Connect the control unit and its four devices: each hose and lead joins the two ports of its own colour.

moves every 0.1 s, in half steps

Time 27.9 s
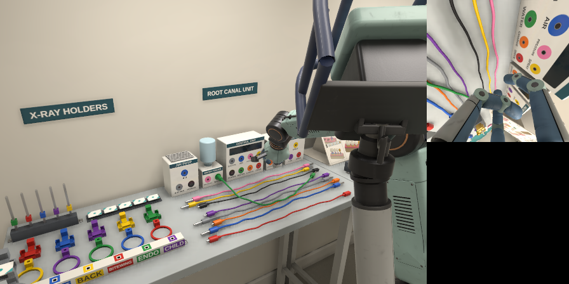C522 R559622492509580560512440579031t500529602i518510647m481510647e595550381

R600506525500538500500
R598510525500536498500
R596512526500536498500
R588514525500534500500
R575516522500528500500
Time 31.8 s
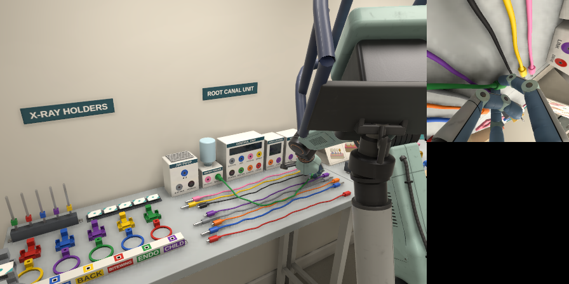C522 R597641502534580550545440566020t500529602i512502645m487502645e593554393

R499478496
R500456492
R499438488500498500500
R496420480498490500500
R490406474498482500500
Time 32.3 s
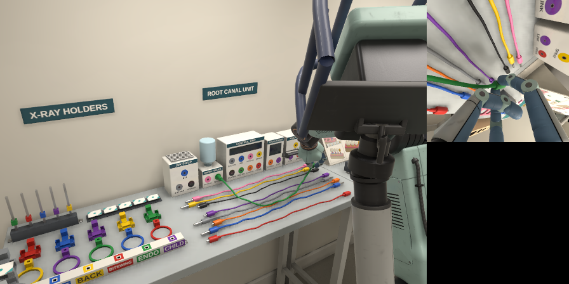C522 R596625498531580551542440568020t500529602i512501644m487502645e595551386

R482400465500474500500
R473398461500466500500
R462406457498460500500
R451420456498454500500
R437440457498448500500
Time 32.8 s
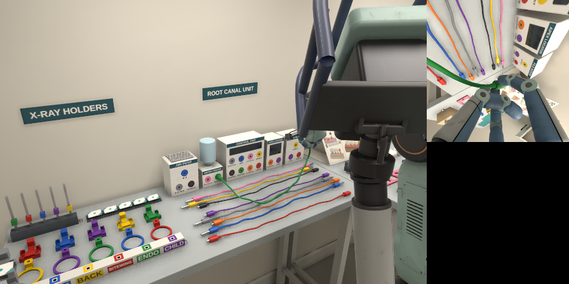C522 R585600487511580559514440579020t500529602i512501644m487502645e600547367

R423458460498446500500
R415486470498448500500
R409510477498448500500
R407534486498452500500
R405554497498456500500
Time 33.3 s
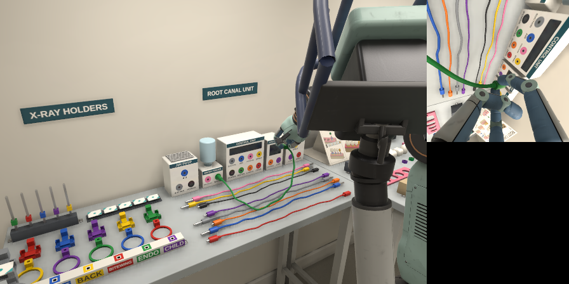C522 R560600481484580557477441577020t500529602i512501644m487502645e602546363

R405570507498460500500
R412578511498468500500
R424580517498480500500
R439576520
R457562520500498502500
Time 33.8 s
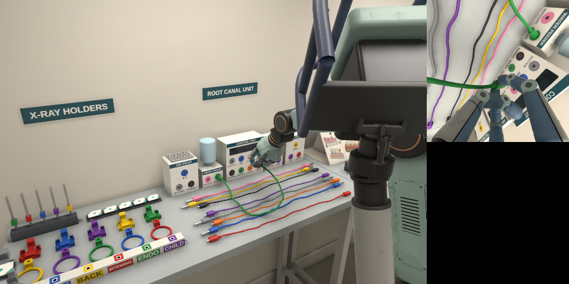C522 R541618484473581552462442572020t500529602i512501644m487502645e598548376

R471548519500498502500
R485530514
R492518508
R497508505
R498506502
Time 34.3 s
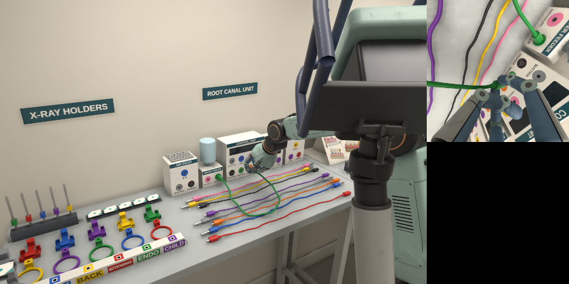C522 R537626487472581552462441571020t500529602i512501644m487502645e595550382

hold
hold
hold
R493514506504502501500
R489528513509506504500
R485532516512508506500
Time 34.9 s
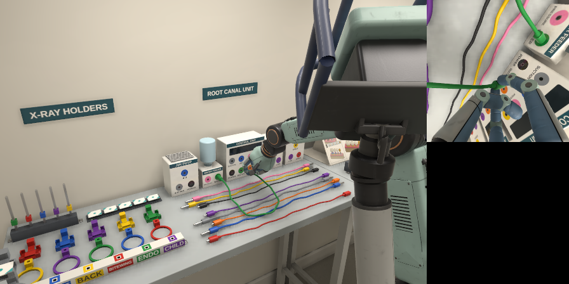C522 R535629489472579555464438570020t500529602i512501644m487502645e594551383

R487524513512506506500
R490518510
R494510508502502502500
R497504505
hold
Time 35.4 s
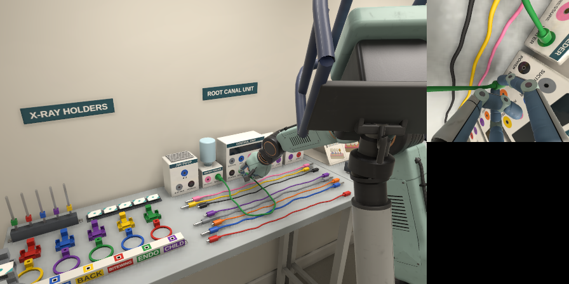C522 R533633492472575560468434568020t500529602i512501644m487502645e592552385

hold
hold
R499500504
R495500507
R495500507
R495498507
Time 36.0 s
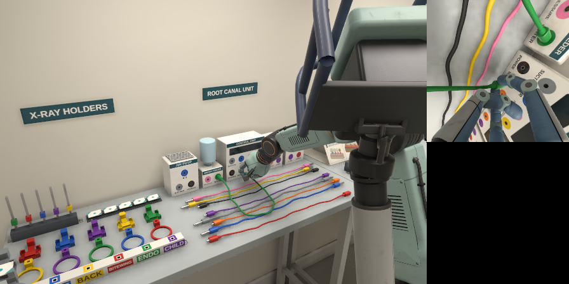C522 R532633493472575560468434568020t500529602i512501644m487502645e591552386

R496498509
R494500512
R494502512
R494502512
R495500507
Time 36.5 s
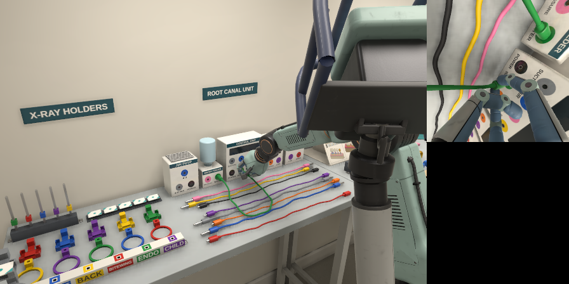C522 R531633496472575560468434568020t500529602i512500644m487501644e590553389

R497500505
R497500505
hold
hold
hold
R495500507
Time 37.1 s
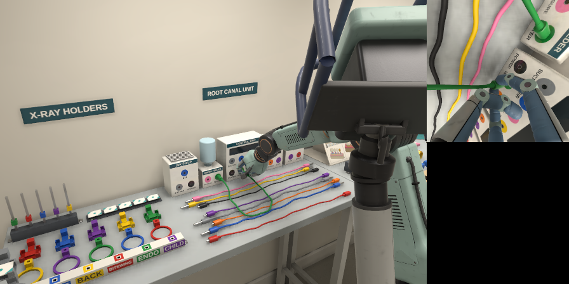C522 R531633496472575560468434568020t500529602i512498644m487499644e590553389

R493500514
R491500516
R490500519
R491502516
hold
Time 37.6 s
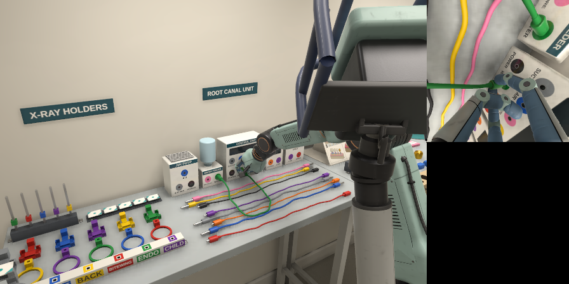C522 R530633499472575560468434568021t500529602i512495642m487496643e588554391

R498500502
R500502498
R502502498
hold
hold
Ri500503498m501503498
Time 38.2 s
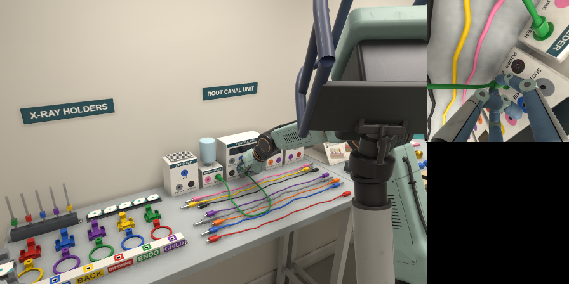C522 R530633498472575560468434568020t500529602i512497643m487498644e589554391

Ri509506499m491506499
Ri509506499m491506499
Ri510505498m490505498
Ri506507502m494506502
Rt500499499i500506504m500506504
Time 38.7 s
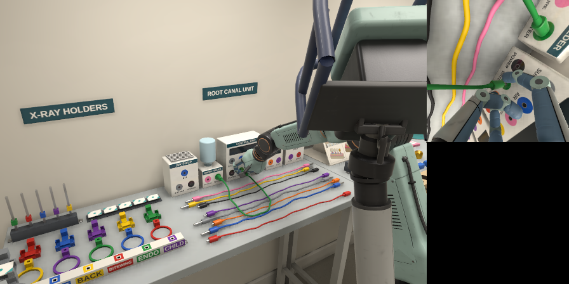C522 R530633498472575560468434568034t500529602i522504641m477505642e589554391

Ri497505504m504505504
Ri496503503
Rm504501501
Rt500501501i498501501
hold
hold
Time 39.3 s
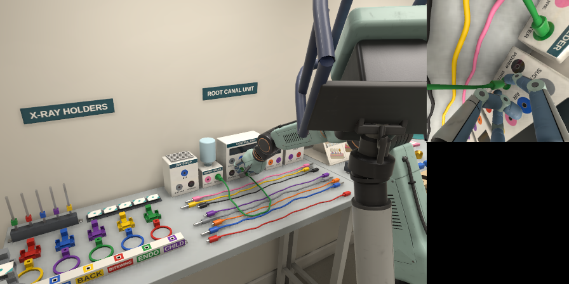C522 R530633498472575560468434568032t500528602i519510647m481510646e589554391

R503500493498498500500
R507502486496496499500
R514504480493494497500
R515506476493492495500
R512504481495494497500
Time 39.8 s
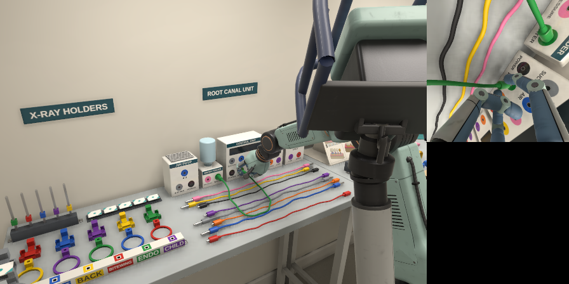C522 R532634494471578556464437569032t500529602i518510647m481510646e590553388

R506502490498498498500
R503502497
hold
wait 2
Ri493496499m507496500
hold
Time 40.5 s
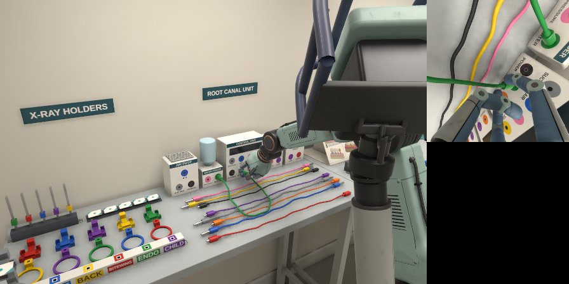C522 R533634493471579555463438569031t500529602i518510647m482510646e591553388

Ri492496499m507496499
Ri492495498m509495497
Ri492495497m509495497
Ri491495497m509495497
Ri490495496m510496496
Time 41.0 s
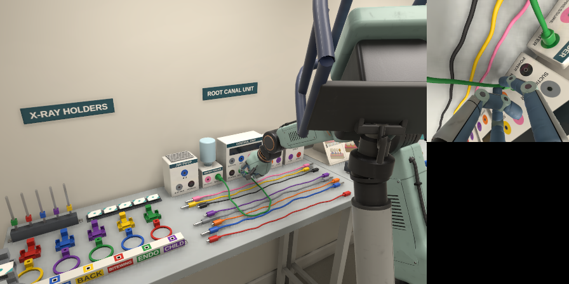C522 R533634493471579555463438569018t500529602i510505646m490505646e591553388

Rt500499498i490496496
hold
Rt500499498
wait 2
R498498500
R497494503498498498500
R495494505
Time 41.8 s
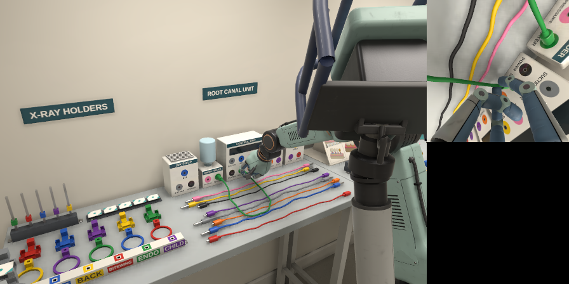C522 R533634493471579554463439570016t500528600i509503646m490503646e591553388

R494494510500500500500
R491496514
R490498519500500502500
R490498521493500514500t500500499
R489496523489500523500i492506498m509506498
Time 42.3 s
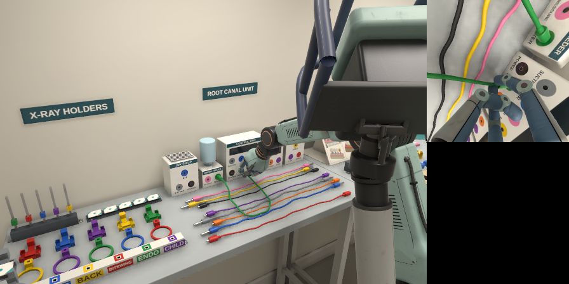C522 R532633495470580552463440571017t500528600i509495644m490495644e590554391

R485496526499500506500i493508500m508509500
R484496528513500483500t500500501i491508499m510509499
R480496529519500473500
R478496531517500476500t500500502i492509500m507510501
R482500531507500494500
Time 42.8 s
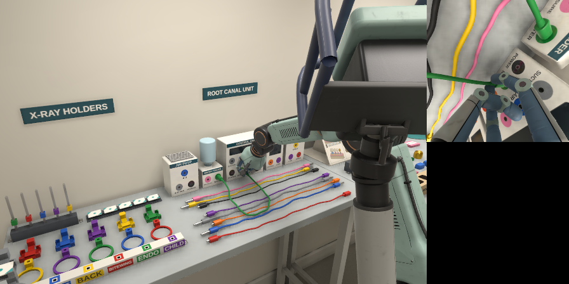C522 R529633499477580556457441568022t500528600i510489642m491488641e587556394

R487498525497500515500
R487498525496500517500
hold
R488500519
R490500519503500503500
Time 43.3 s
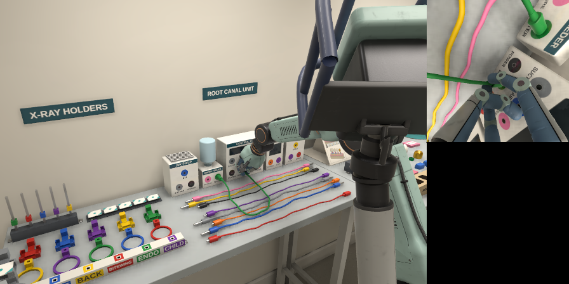C522 R529632501472580553462440570028t500528601i509484639m490483639e587557395

hold
hold
R497500503
R502502491
R503500493
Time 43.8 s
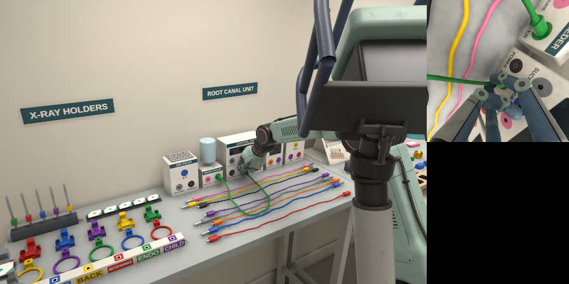C522 R529632499471580553462440570022t500528601i509489642m490489642e588556394

hold
hold
Rt500500497i508504502m492504502
Rt500500498i506503500m494503500
Ri506503500
Ri505504500m495504500
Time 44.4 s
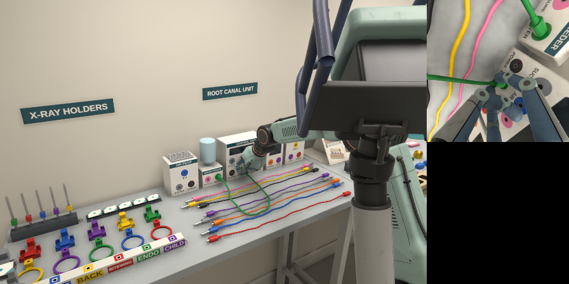C522 R529632499471579554462439570024t500528599i514493643m485493643e588555393

Rt500500501i508505502m495505500
Ri507508503m493508502
Rt500500502i503510503m496511504
Ri499509502m500510504
Ri497507501m502508502
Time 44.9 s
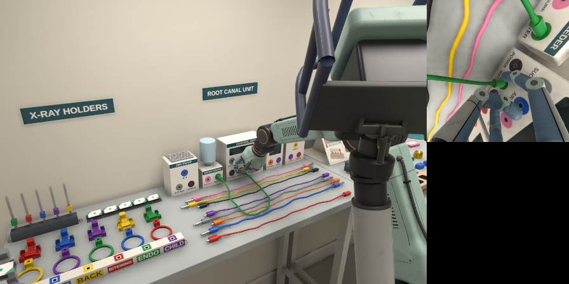C522 R529632500471579554463439570031t500528601i521504646m479504645e588555393

Rt500500498i498505501m503504501
Rm502502500
Rm501501500
R502498500
R511486493500502500500m500501500
